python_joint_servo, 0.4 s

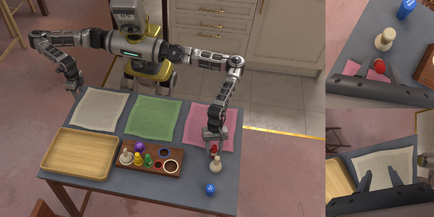R joints 108 62 -95 129 -77 93 -29, 331 -219 116, 0 0 -100, -99 -11 0, 46. L joints 48 93 -52 102 80 -69 35, 410 518 53, 32 13 -94, 38 -92 0, 48. Torso joints 307. Base. Camera 1197 575 1300, -59 -23 -77, -32 95 -3
right.servo_j([1.881, 1.085, -1.664, 2.254, -1.346, 1.618, -0.514])
right.gripper.move(0.046)
left.servo_j([0.836, 1.625, -0.903, 1.784, 1.395, -1.207, 0.609])
left.gripper.move(0.048)
torso.move(0.307)
base.move(0.000, 0.000, 0.000)

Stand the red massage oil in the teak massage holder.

left.gripper.move(0.040)
